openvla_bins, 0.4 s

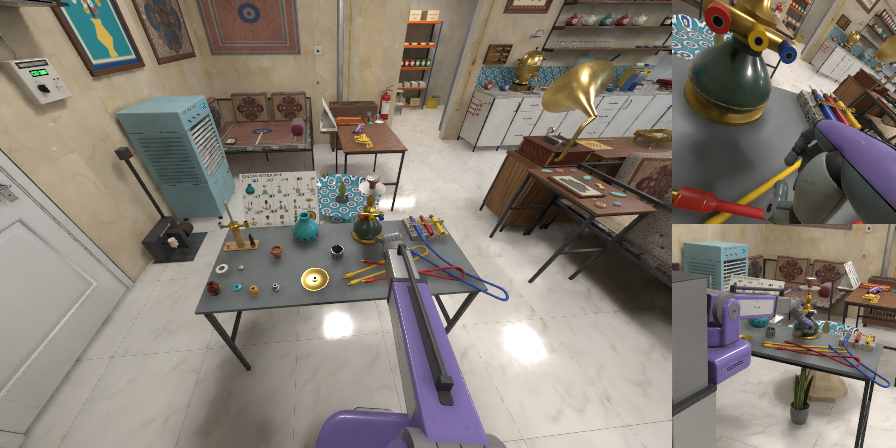R 236 136 1050, -9 71 69, 52 -56 64, 6, tips 18 30 104, 18 66 105, 7 36 87, -9 32 79, -18 32 71. Base. Camera 858, 0 -76 -65

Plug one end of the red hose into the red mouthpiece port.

97 148 129 127 97 101 17 128 128 128 128 128 128 128 128 128 128 128 128 128 128 128 128 128 128
